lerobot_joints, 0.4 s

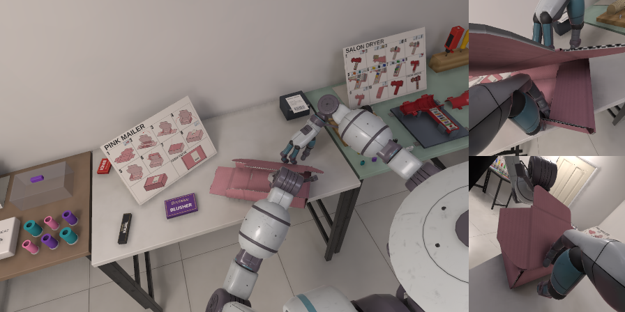R joints 64 25 -39 67 96 -89 -77, 745 -92 950, -6 26 -96, -22 94 26, 44, tips 21 20 153, 30 72 149, 6 96 154. L joints 43 20 -42 111 13 -96 49, 633 23 902, -10 -2 -99, -99 -5 10, 0, tips 2 -41 151, 29 -50 146, 6 -60 152. Torso joints 535. Base. Camera -27 309 2029, 63 -12 -77, -31 -94 -11
{"right_j1.pos": 64.2, "right_j2.pos": 24.8, "right_j3.pos": -39.1, "right_j4.pos": 67.3, "right_j5.pos": 95.9, "right_j6.pos": -89.0, "right_j7.pos": -76.9, "right_grip.pos": 37, "right_thumb_x.pos": 21.2, "right_thumb_y.pos": 19.8, "right_thumb_z.pos": 153.3, "right_index_x.pos": 29.5, "right_index_y.pos": 72.3, "right_index_z.pos": 148.8, "right_middle_x.pos": 5.6, "right_middle_y.pos": 95.6, "right_middle_z.pos": 153.5, "left_j1.pos": 43.3, "left_j2.pos": 20.3, "left_j3.pos": -42.1, "left_j4.pos": 111.4, "left_j5.pos": 13.0, "left_j6.pos": -96.4, "left_j7.pos": 48.8, "left_grip.pos": 0, "left_thumb_x.pos": 2.0, "left_thumb_y.pos": -40.5, "left_thumb_z.pos": 151.3, "left_index_x.pos": 28.9, "left_index_y.pos": -49.7, "left_index_z.pos": 146.0, "left_middle_x.pos": 6.0, "left_middle_y.pos": -60.0, "left_middle_z.pos": 152.0, "t1.pos": 535.3, "forward.pos": 0.0, "left.pos": 0.0, "turn_left.pos": 0.0}

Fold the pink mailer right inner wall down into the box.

{"right_j1.pos": 64.1, "right_j2.pos": 23.9, "right_j3.pos": -40.0, "right_j4.pos": 66.9, "right_j5.pos": 95.3, "right_j6.pos": -88.9, "right_j7.pos": -77.5, "right_grip.pos": 68, "right_thumb_x.pos": 21.2, "right_thumb_y.pos": 19.5, "right_thumb_z.pos": 153.2, "right_index_x.pos": 31.8, "right_index_y.pos": 134.1, "right_index_z.pos": 149.7, "right_middle_x.pos": 7.8, "right_middle_y.pos": 108.4, "right_middle_z.pos": 157.4, "left_j1.pos": 44.9, "left_j2.pos": 19.2, "left_j3.pos": -42.2, "left_j4.pos": 110.1, "left_j5.pos": 13.2, "left_j6.pos": -97.3, "left_j7.pos": 48.6, "left_grip.pos": 0, "left_thumb_x.pos": 24.2, "left_thumb_y.pos": -80.0, "left_thumb_z.pos": 138.2, "left_index_x.pos": 28.9, "left_index_y.pos": -49.8, "left_index_z.pos": 146.0, "left_middle_x.pos": 6.8, "left_middle_y.pos": -55.0, "left_middle_z.pos": 149.1, "t1.pos": 533.6, "forward.pos": 0.0, "left.pos": -0.1, "turn_left.pos": 0.0}
